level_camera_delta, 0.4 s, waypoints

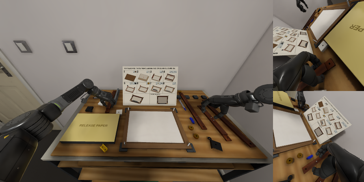R 396 386 327, 0 100 0, -57 0 82, 40, tips 15 19 125, 24 74 126, 7 75 125, -10 40 66, -22 39 60. L -213 502 502, 1 98 18, -100 0 1, 30, tips 15 -24 124, 23 -69 126, 6 -68 126, -10 -40 66, -21 -40 59. Base. Head 0 30. Camera 531, 0 59 81, 100 0 0

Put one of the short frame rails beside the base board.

R500500500500500500501t500500500i500500500m500500500r500500500l500500500 L499501500500500500480t502475492i499514496m500513495r500500497l500500497 B500500500 E499500
